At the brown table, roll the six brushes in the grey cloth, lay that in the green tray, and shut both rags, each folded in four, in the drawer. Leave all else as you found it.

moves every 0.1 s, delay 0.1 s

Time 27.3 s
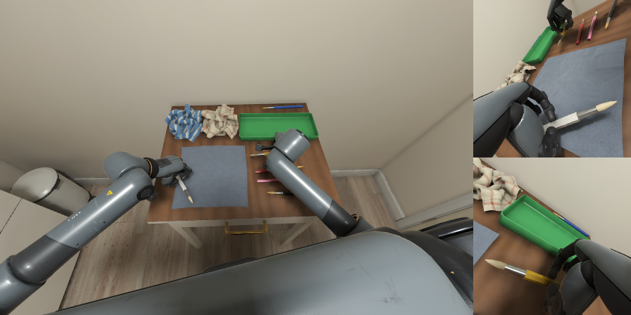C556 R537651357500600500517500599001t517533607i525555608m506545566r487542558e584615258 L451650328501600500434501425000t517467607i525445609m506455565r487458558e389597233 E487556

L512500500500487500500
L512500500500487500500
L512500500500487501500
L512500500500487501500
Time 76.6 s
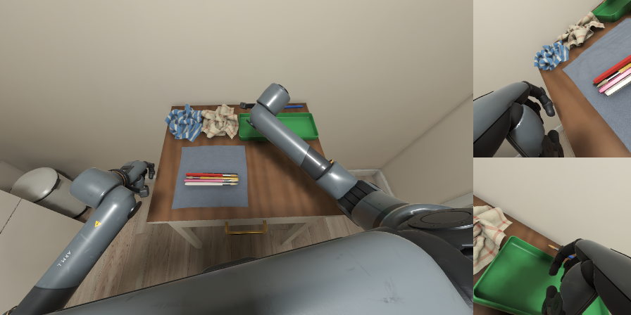C556 R528639389501600500519500598007t517530607i525563609m506544575r487540567e574607291 L427643322500600500503500400011t518473607i526434609m506456575r487460566e400605212 E487556

R525503527
R525503527501499500500
R524503528501499500500
R525503528
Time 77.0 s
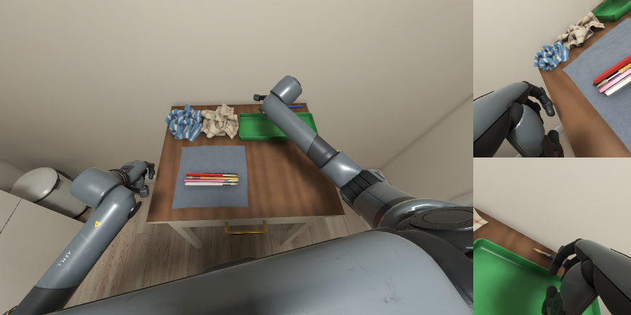C556 R539640401501600501518499598007t517530607i525563609m506544575r487540567e575603296 L427643322500600500503500400011t518473607i526434609m506456575r487460566e400605212 E487556

R525503527501500500500
R525503528501499500500
R524504527
R520506524
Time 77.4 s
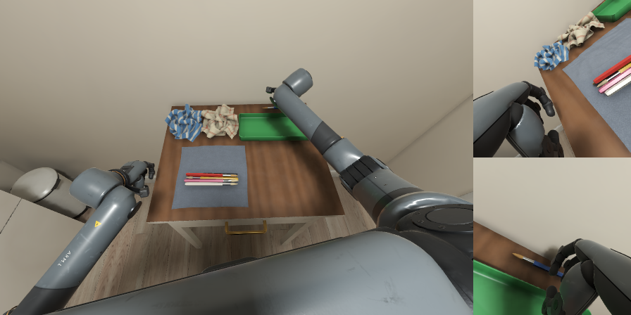C556 R549641412501600502518498598007t517530607i525563609m506544575r487540567e574598303 L427643322500600500503500400011t518473607i526434609m506456575r487460566e400605212 E487556

R515510520502500500500
R508514514
R502516508
R500512505
